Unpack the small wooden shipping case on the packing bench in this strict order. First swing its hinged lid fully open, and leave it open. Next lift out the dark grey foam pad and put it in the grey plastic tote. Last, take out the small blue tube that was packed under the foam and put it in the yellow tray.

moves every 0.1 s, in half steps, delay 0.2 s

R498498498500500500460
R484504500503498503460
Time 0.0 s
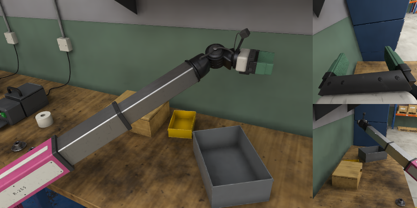C532 R590596460592507462462497407094e522601470

R461514508509498506460
R431528513514496511460
R407540520519494516460
R393546521522492521470
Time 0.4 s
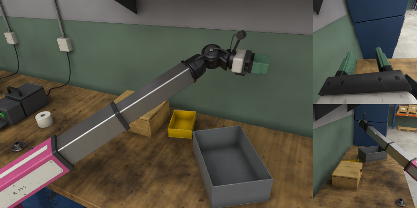C532 R582599462593512464464500407030e515602471

R390548523522492521500
R392548523522492521500
R392548525524492522500
R392548523524492522500
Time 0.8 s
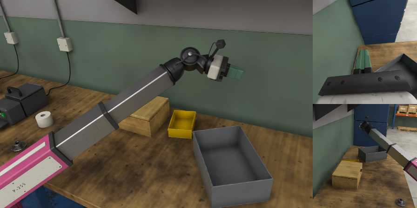C532 R563608466592528471468509406000e500603471

R392548525524492522500
R392548525524492522500
R390546525526492522500
R390546525525492524500
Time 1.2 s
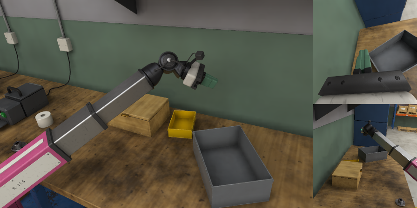C532 R541618472587545483471520406000e480606470

R390546525523492524500
R390546525524492522500
R390546525524490522500
R390546525526490522500
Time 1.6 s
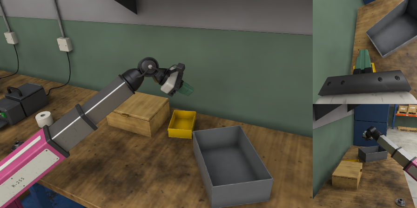C532 R519628477580560496472531409000e462609469

R390546525525492524500
R390546525523492524500
R390546527524492522500
R390546527524492522500
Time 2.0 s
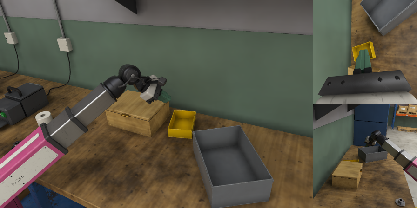C532 R496638483569571512472542414000e444613466

R390544525524492522500
R392546527524492522500
R393550529524492522500
R398558535524492522500
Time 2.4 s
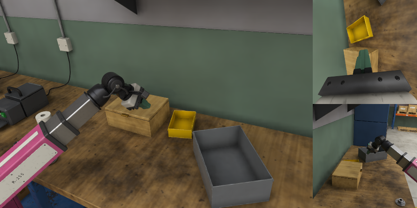C532 R473648489557577528470552420000e428620463

R405564538524492522500
R415570542522492521500
R426576547522492519500
R443572545519492516500
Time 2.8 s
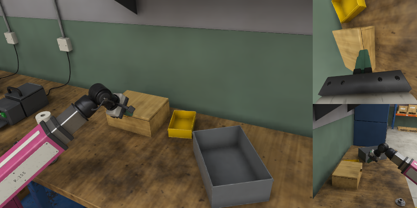C532 R453660497543579544466560427000e414630462

R463560537515494514500
R480536524510496508500
R494514509
hold
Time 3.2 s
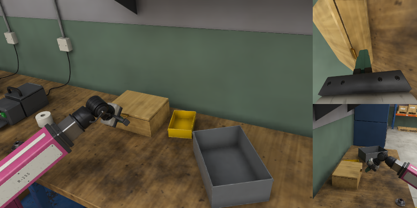C532 R443674506533577555462564433000e408644464

hold
R500498498
hold
hold
R501496496
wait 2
R502498500
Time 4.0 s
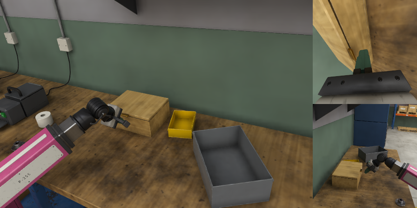C532 R442675506532576556462565434000e408646464

R511504513500500502500
R523508526
R525496526
R518476518
R510450510502500498500
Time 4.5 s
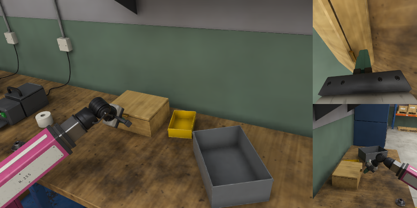C532 R444677509531577556462564433000e410647467

R506428510
R509408514505500497500
R515396524507500497500
R521394535509500498500
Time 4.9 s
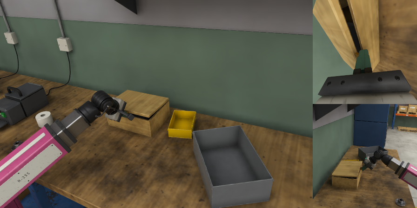C532 R447666512532576556462565434000e413636470

R527396545507502497500
R531404554507502495500
R536410561507500495500
R540418570507500497500
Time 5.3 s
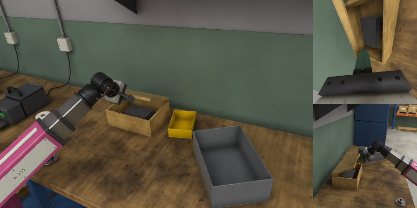C532 R450648518533574559463568436000e417623475

R543426575507500497500
R545440582507500497500
R547450582507500497500
R546462578505500497500
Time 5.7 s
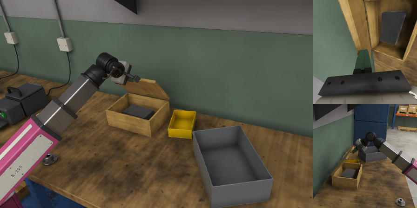C532 R458632532535570562465571439000e425609487

R542474571505500497500
R538484568505500497500
R537490564505500497500
R534496559
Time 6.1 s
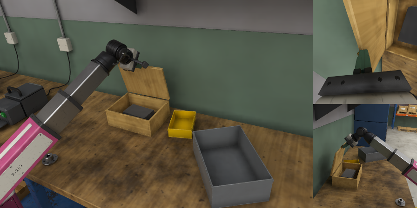C532 R467624549536568564466574442000e434603502

R531500552504500499500
R526502547504500499500
R520504537
R512502521500500498500
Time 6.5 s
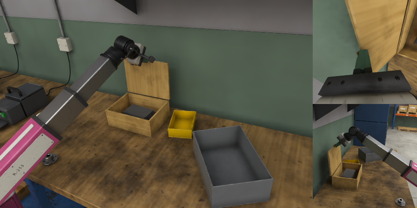C532 R475624562537566566467575443000e440602513

hold
hold
hold
hold
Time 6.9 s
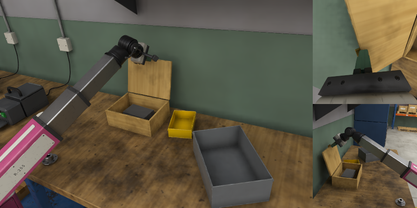C532 R478625567537565567468576444000e443604518

hold
R501494496
hold
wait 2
R489506475494502501500
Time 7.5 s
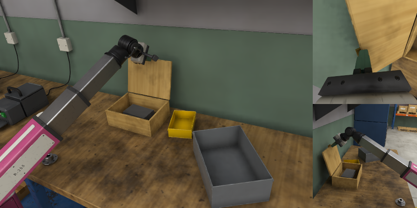C532 R478624567537565567468576444000e443603518

R478518452484506500540
R463530434473508500540
R458538431467510499540
R458542441463512500540
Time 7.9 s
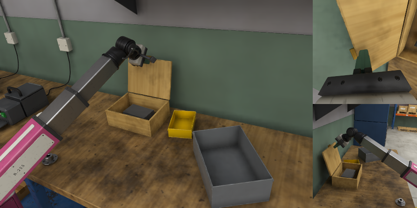C532 R475627561539569561466572440000e440604516

R460540458463512500540
R463538471463512500540
R465538474461512500514
R465536474461512500500
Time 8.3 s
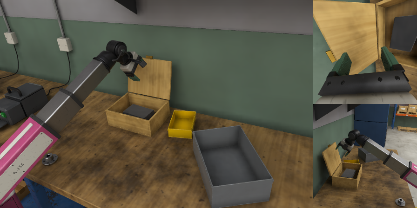C532 R466636551543582539461555426091e431606514

R465536474463512500500
R469540473463514500500
R475546472463514502500
R488554473463512502500
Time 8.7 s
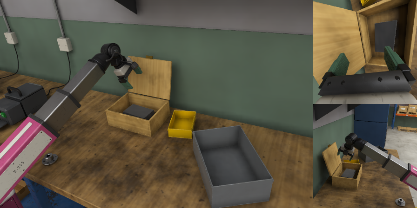C532 R459644546545588512454535418093e423610521

R498560473463512500500
R508570471463512500500
R516572473465512500500
R519566478475508501500
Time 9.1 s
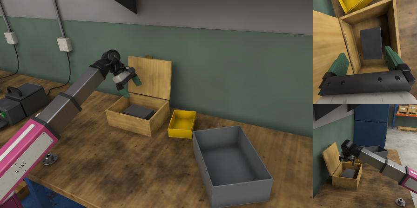C532 R457657541545588484447512416093e420620528

R516552483
R508528490
hold
hold
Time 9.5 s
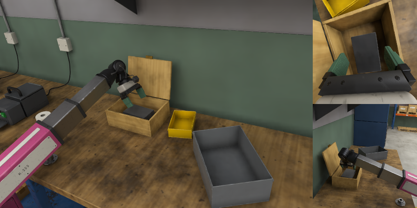C532 R460670537544585470443500418093e424634532

hold
R500510502500498500500
R499524504
R502540500
R505548495
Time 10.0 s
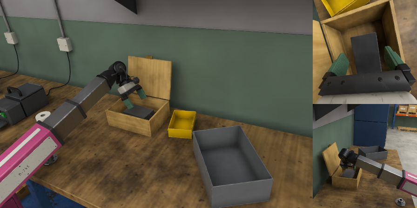C532 R461671537544585470443500418093e424636532

R506548493
R503542497
R500528498
R498516498
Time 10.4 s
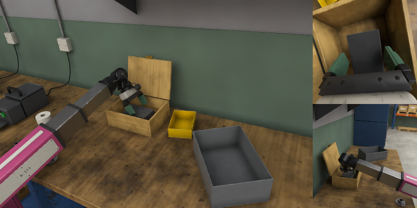C532 R461680537544585470444500417093e425644532

hold
hold
R500496498500500500477
hold
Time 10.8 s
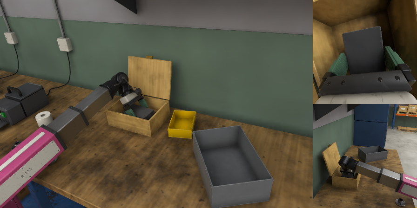C532 R461685537544585470444500417093e424649532

hold
hold
R500500498500500500496
hold
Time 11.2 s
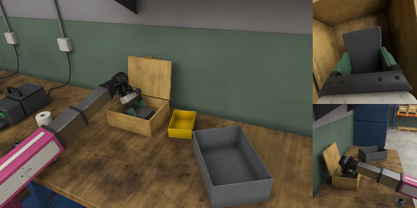C532 R461685537544585470444500417073e424648532

R500494498
R500476498
R500454498
R500426498
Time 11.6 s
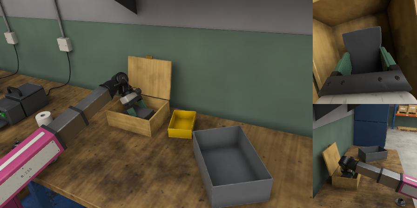C532 R461685537544585470444500417071e424648532

R500410498
R500418498
R501440496
R501466496
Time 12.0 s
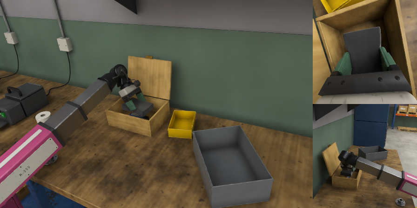C532 R461672537544585470444500417071e425637532

hold
hold
hold
R516492481509500498500
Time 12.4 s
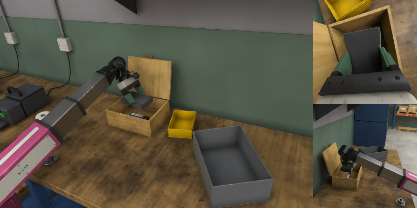C532 R461664537544585470444500417070e425630532

R537484461517502496500
R557478439525506491500
R569474429529508490500
R575474420531510490500
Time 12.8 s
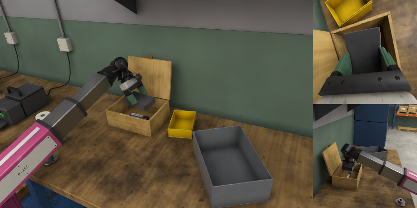C532 R466663532545586476443507418070e427629527

R577474419529510490500
R576478417525510489500
R578480417521512490500
R578484415516514493500
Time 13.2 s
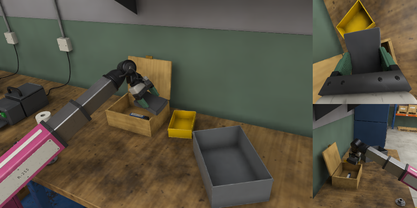C532 R481658517550586490439528426070e438625508

R578488415511514494500
R577490413509514496500
R577492413507516495500
R577494413503516497500
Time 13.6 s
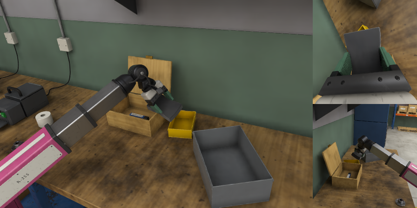C532 R497656500554584495434538436070e450623490

R577498413500518498500
R577498411498518502500
R575498410495518503500
R575498410492518507500
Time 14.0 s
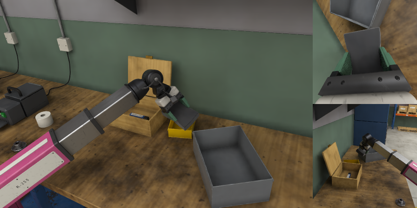C532 R513655482554584490427541445070e464623476

R573500410490520508500
R573500410487522511500
R571500409484522515500
R571500409481524520500
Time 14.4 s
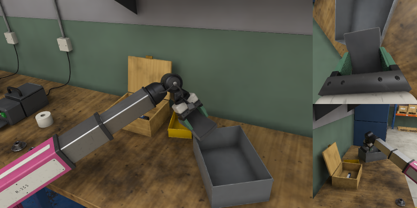C532 R528656464548585479419534453070e481622465

R569502411481524522500
R566504416478522524500
R561512421478522524500
R549542437481518520500
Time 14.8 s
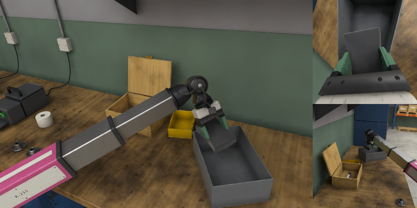C532 R543657446531587462408516464070e502621457

R535576454487512513500
R516600475492506507500
R505606489
R498598498
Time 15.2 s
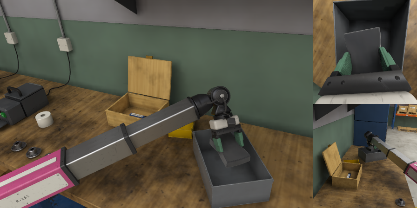C532 R552671434514585449404500474070e522635452

R498584500
R500562500
R500544500
R500522498
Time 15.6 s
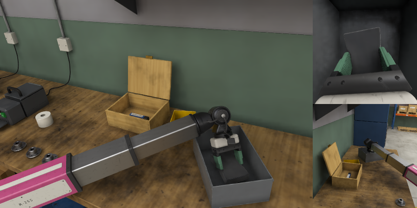C532 R552687434514585449403500474070e521648452

R498506498
hold
hold
R500500498500500500523
hold
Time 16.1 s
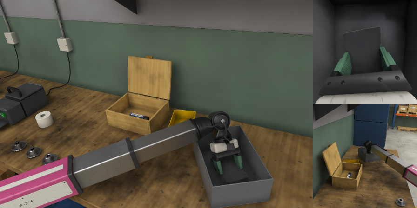C532 R552692434514585449403501474071e521654452

hold
hold
R498492498
R498470498
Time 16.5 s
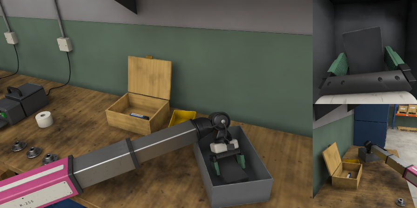C532 R552692434514585449403501474094e521654452

R500442498
R500412498
R500394500502500500500
R495382503504498499500
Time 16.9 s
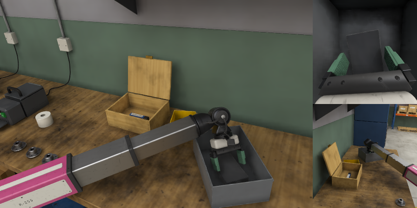C532 R552685434514585449403501474094e521649452

R492388510507496497460
R480416524516492491460
R469448540524488485460
R461476549531484482463
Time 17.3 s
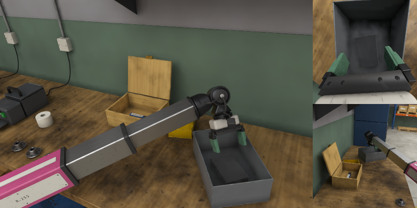C532 R551662435517586452404503472094e520629452

R460490551533482483500
R462494551533482483500
R462494553533482481500
R459494554533482481500
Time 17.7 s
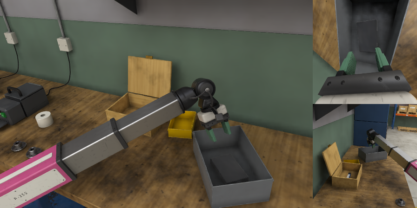C532 R543658447533591477410523463052e503621451

R454494557531482482500
R446492568530480484500
R436492578528478486500
R426492584523476487500
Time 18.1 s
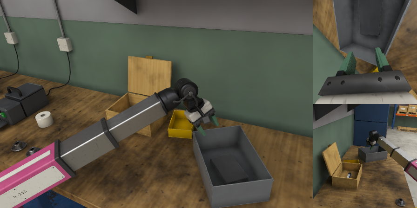C532 R535657458545589498418540460052e492621451

R423494587517476489500
R421496587510478494500
R421496587505480497500
R419498587502480500500
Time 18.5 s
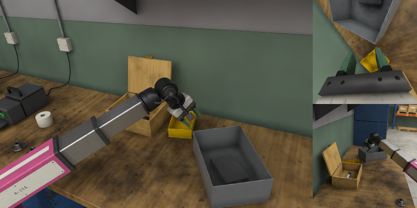C532 R520656475551584519429553454052e475623456

R420498585500480502500
R420500585495480503500
R420502585492480507500
R420504585492480510500
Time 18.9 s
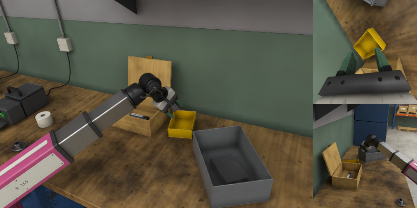C532 R504656493548584526436553445052e461624468

R418506582489480514500
R416510582485480519500
R419512580480480524500
R424514573478482526500
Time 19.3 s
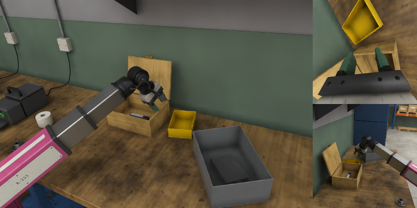C532 R487658511538589525441544433052e450623483

R428514566477484528500
R431514560477484530500
R436518557475484529500
R444540551478486526500
